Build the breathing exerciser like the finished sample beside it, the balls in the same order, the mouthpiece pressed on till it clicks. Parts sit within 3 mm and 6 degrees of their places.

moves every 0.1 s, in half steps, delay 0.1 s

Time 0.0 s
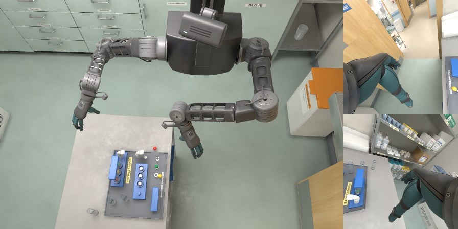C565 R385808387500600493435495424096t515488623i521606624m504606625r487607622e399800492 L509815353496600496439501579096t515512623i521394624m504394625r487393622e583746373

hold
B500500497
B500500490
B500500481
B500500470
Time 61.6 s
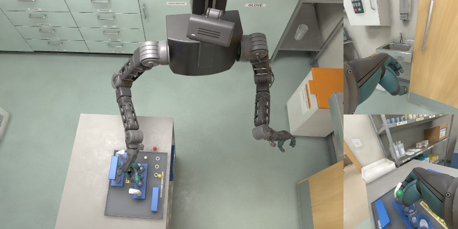C565 R440855325542567439419498442009t515530624i515564625m506545563r490543556e417828457 L648869370541580457415516449041t515481624i524425625m506425625r490460566e618838468

Rt500491500i500508500m500499505r500498504
Rt500493500i500509500m500499506r500497506
Rt500496500i500507500m500500506r500498507
Rm500500506r500499506
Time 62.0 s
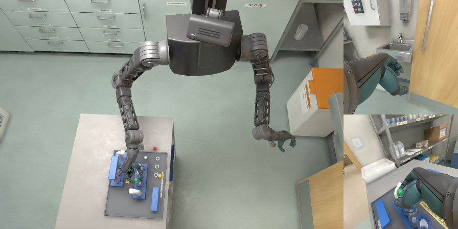C565 R441856325542567439419498442020t515522624i515572625m506544567r490541559e417828457 L648869370541580457415516449041t515481624i524425625m506425625r490460566e618838468

Rm500500505
Rm500500504r500500502
Ri500498500r500500501
Ri500497500r500500501
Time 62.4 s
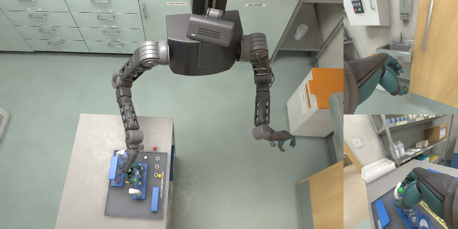C565 R441856325542567439419498442023t515521624i515576625m506544573r490540565e417828457 L648869370541580457415516449041t515481624i524425625m506425625r490460566e618838468

Ri500497500
hold
hold
R503500503
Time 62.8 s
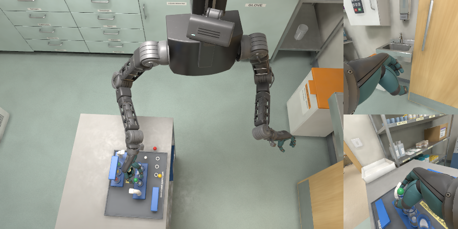C565 R441856325542567439419498442022t515521624i515573625m506544574r490540566e417828457 L648869370541580457415516449041t515481624i524425625m506425625r490460566e618838468

R507500504
R508500507
R509498505
R505496504
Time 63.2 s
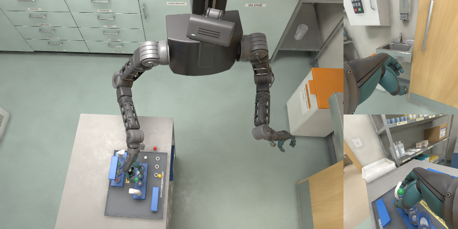C565 R442855325542567439419498442022t515521624i515573625m506544574r490540566e417829457 L648869370541580457415516449041t515481624i524425625m506425625r490460566e618838468

R502492501
R498490499
R498488499
R500492500
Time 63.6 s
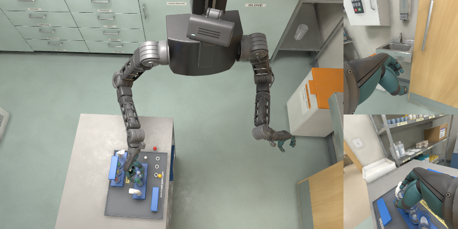C565 R442854326542567439419498442022t515521624i515573625m506544574r490540566e417829458 L648869370541580457415516449041t515481624i524425625m506425625r490460566e618838468

hold
hold
R495490509
R489478515
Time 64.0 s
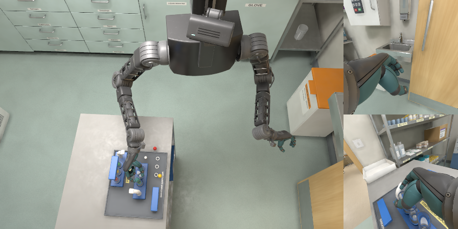C565 R442853326542567439419498442022t515521624i515573625m506544574r490540566e417828457 L648869370541580457415516449041t515481624i524425625m506425625r490460566e618838468

R487472523e478482518
R492472525500502500500t500498500i499502500e481484521
R512480535
R536492545502504501500i500501500
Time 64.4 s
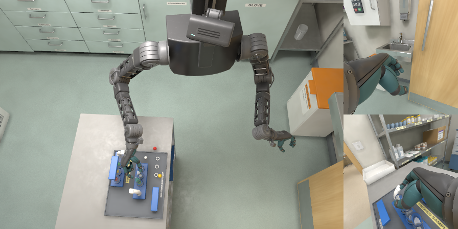C565 R440847331542567439418498442023t515520624i515574625m506544574r490540566e414826461 L648870370541580457415516449041t515481624i524425625m506425625r490460566e618838468

R566508558504506501500
R583518564506508502500e560530542
R581530555506510502500e565532535
R570542537504510501500e564530522
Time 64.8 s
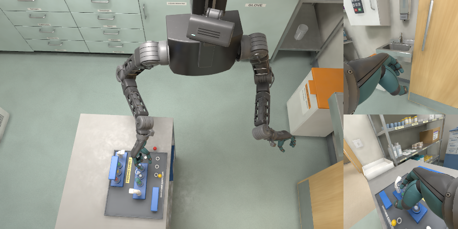C565 R454849343538569439416499446025t515519624i515574625m506544574r490540566e421829469 L648869370541580457415516449041t515481624i524425625m506425625r490460566e618838468

R553560517504510501500e559528512
R539574504504508501500e549522503
R523588488e540520492
R511596478502504501500e534518485
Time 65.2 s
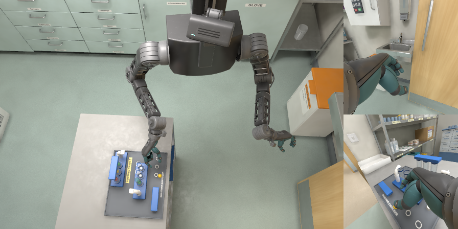C565 R464863346533571438412500452025t515519624i515574625m506544574r490540566e434835472 L648869370541580457415516449041t515481624i524425625m506425625r490460566e618838468

R503582478
R501558484
R500530492
R499512497
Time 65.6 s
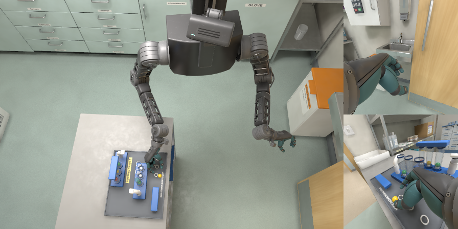C565 R464878342532572438412499453025t515519624i515574625m506544574r490540566e440838469 L648869370541580457415516449041t515481624i524425625m506425625r490460566e618838468

R500502500
hold
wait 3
R498498499
hold
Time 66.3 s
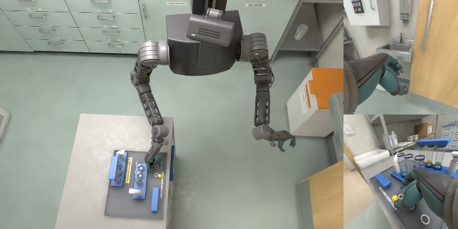C565 R464879342532572438412500453025t515519624i515574625m506544574r490540566e440838469 L648869370541580457415516449041t515481624i524425625m506425625r490460566e618838468

hold
hold
R502514492t501501500i500499500
R505530483t501505499i500495499m500500499r500500499
R512540474t500503500i500497500m499500500r500500501
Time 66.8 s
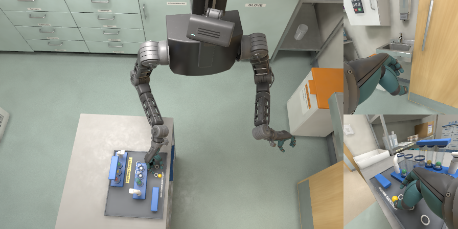C565 R464879342532572438412500453024t515519624i515574625m506544574r490540566e440839469 L648870370541580457415516449041t515481624i524425625m506425625r490460566e618838468

R513540473499500502500t500504500i500497500m500500499r500500499e516510467
R510528480i500497500m500500501r500500501e510506476
R505514489t500504500i500496500e506504487
Rt500504500i500496500
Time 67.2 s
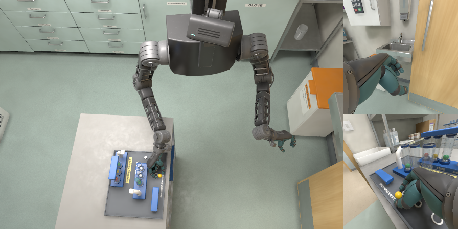C565 R467887336532572438412499453018t515524624i515570625m506544574r490540566e444840463 L648869370541580457415516449041t515481624i524425625m506425625r490460566e618838468

R500502500t500504500i500496500
Rt500504500i500496500
Rt500504500i500496500
Rt500504500i500496500
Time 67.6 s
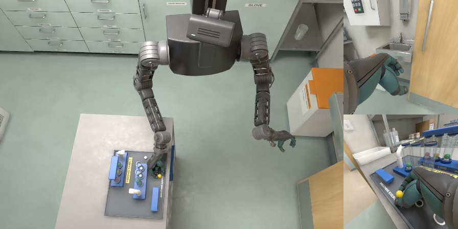C565 R467887336532572438412499453011t515529624i516565625m506544574r490540567e444841463 L648869370541580457415516449041t515481624i524425625m506425625r490460566e618838468

Rt500501500i500499500r500500499
R500496500t500504498i500495498m500500499r500500498
R500482500t500509497i501490497m500500497r500500497
R500462500500498500500t500511497i501489497r500500497
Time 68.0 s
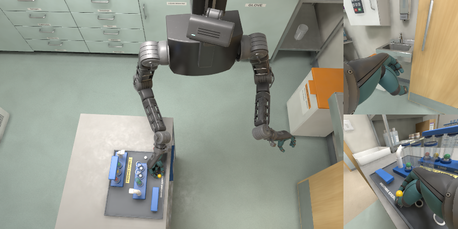C565 R467887336532572438412499453009t515530624i515564625m506544574r490540566e444841463 L648869370541580457415516449041t515481624i524425625m506425625r490460566e618838468

R504432501500496500500m500500497r500500497
R507408504500494500500t501511497m500500497r500500497e472492502
R507398504499492497500m500500497r500500497e465488499
R503398505499490497500m500500497r500500497e461486496
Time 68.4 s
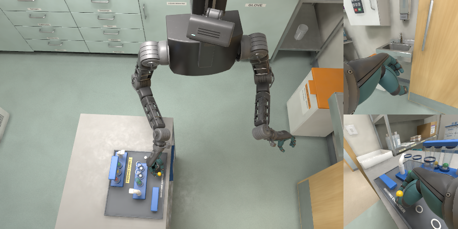C565 R467877336533572439412499452008t515531624i515563625m506544571r490540562e441840464 L648869370541580457415516449041t515481624i524425625m506425625r490460566e618838468

R487408502498488499500e454482494
R467424498496486499500m500500497r500501497e439476494
R440442492497484497500e419462498
R418456489497480497500m500500497
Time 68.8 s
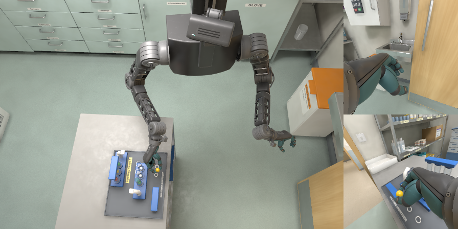C565 R467857337538571441416499445008t515531624i515563625m506544568r490540559e431836463 L648869370541580457415516449041t515481624i524425625m506425625r490460566e618838468

R402476492497480497500m500500497r500501499
R399496496497484497500
R419510498497488497500
R444514497496492499500e458458508
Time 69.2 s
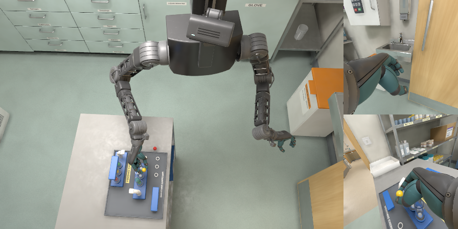C565 R447850335548568445425499434008t515531624i515563625m507544563r490542556e412824464 L648870370541580457415516450041t515481624i524425625m506425625r490460566e618838468

R471512497498496499500e477476501
Re492492500
hold
hold
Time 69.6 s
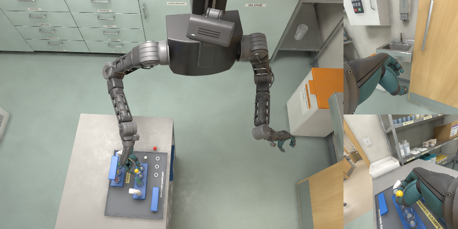C565 R440851335551567446428499431008t515531624i515563625m507544563r490542556e406818465 L648870370541580457415516449041t515481624i524425625m506425625r490460566e618838468

R500500500
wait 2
R502504501
R506510502
R506512502
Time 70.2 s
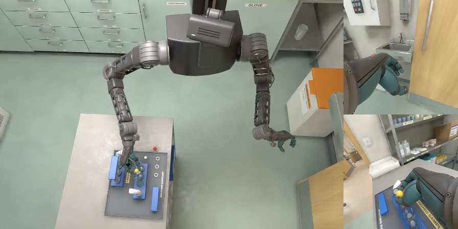C565 R440852335551567446428499431008t515531624i515563625m507544563r490542556e407818465 L648869370541580457415516449041t515481624i524425625m506425625r490460566e618838468

R502510501t501507498i501492498m500501500r500501500
R500508500t500503499i500497499
Rt500499500i500501500m500499500r500499500
R501502498t500497500i500503500m500499500r500499500
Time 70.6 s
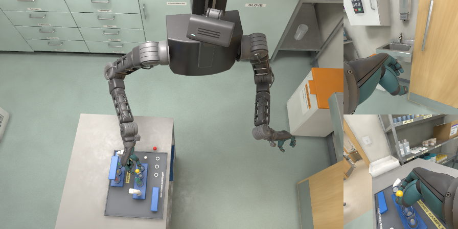C565 R440854335551567446428499431009t515530624i515563625m507545563r490543556e408819466 L648869370541580457415516449041t515481624i524425625m506425625r490460566e618838468

Rt500495500i500505500
R500500500t500492500i500508500m500501504r500499504
Rt500495500i500506500m500499507r500499505
Ri500503500m500499508r500499506
